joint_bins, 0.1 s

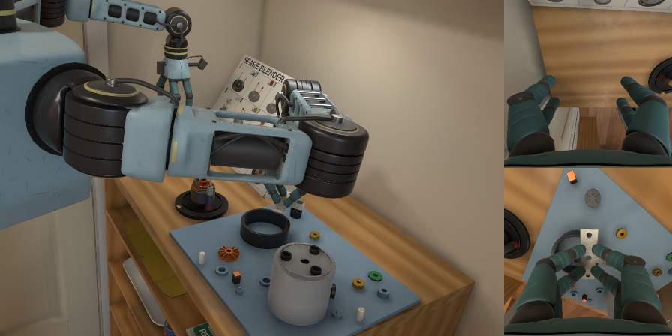R joints 83 45 -88 92 -95 87 -61, 516 -210 103, 0 0 -100, 30 -95 0, 7, tips 18 -10 130, 19 13 130, -19 12 130, -19 -12 129. L joints 105 34 -112 68 -73 82 -77, 584 233 160, 0 0 -100, -31 -95 0, 91, tips 18 53 131, 19 -54 131, -19 -53 131, -19 53 131. Torso joints 758. Base. Camera -208 -672 577, 71 55 -44, 65 -75 10

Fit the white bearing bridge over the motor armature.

130 120 130 131 130 130 114 0 128 128 128 128 128 128 128 128 128 128 128 128 128 128 128 128 128 128 128 208 128 128 128 128 128 128 128 128 128 128 128 128 128 128 128 128
